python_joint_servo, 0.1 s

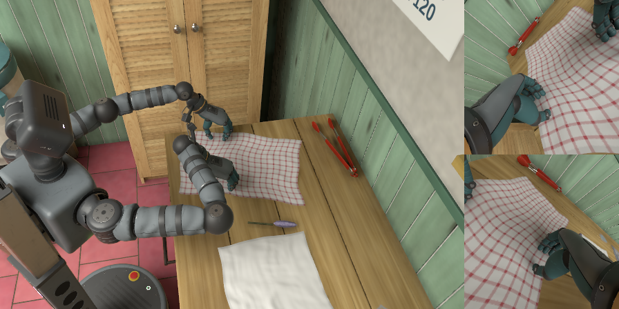R joints 95 57 -90 122 59 -107 109, 434 -251 869, 1 -1 -100, 64 -77 1, 33, tips 15 23 124, 21 71 125, 4 71 126, -12 72 122, -28 74 109. L joints 90 -7 -81 34 94 -59 -18, 584 -114 868, 1 -1 -100, -56 83 -1, 33, tips 15 -23 124, 21 -71 125, 4 -71 126, -12 -72 122, -27 -74 109. Torso joints 599. Camera -163 -738 1879, 53 39 -75, 60 -80 0
right.servo_j([1.665, 0.991, -1.576, 2.126, 1.034, -1.861, 1.904])
right.gripper.move(0.033)
right.move_thumb(0.015, 0.023, 0.124)
right.move_index(0.021, 0.071, 0.125)
right.move_middle(0.004, 0.071, 0.126)
right.move_ring(-0.012, 0.072, 0.122)
right.move_little(-0.028, 0.074, 0.109)
left.servo_j([1.579, -0.113, -1.422, 0.602, 1.638, -1.023, -0.308])
left.gripper.move(0.033)
left.move_thumb(0.015, -0.023, 0.124)
left.move_index(0.021, -0.071, 0.125)
left.move_middle(0.004, -0.071, 0.126)
left.move_ring(-0.012, -0.072, 0.122)
left.move_little(-0.027, -0.074, 0.109)
torso.move(0.599)

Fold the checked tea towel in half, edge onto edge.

right.servo_j([1.654, 0.994, -1.580, 2.126, 1.025, -1.853, 1.907])
right.gripper.move(0.034)
right.move_thumb(0.015, 0.022, 0.124)
right.move_middle(0.004, 0.072, 0.125)
right.move_little(-0.028, 0.073, 0.109)
left.servo_j([1.568, -0.104, -1.423, 0.618, 1.632, -1.012, -0.303])
left.move_middle(0.004, -0.071, 0.125)
left.move_little(-0.028, -0.073, 0.109)
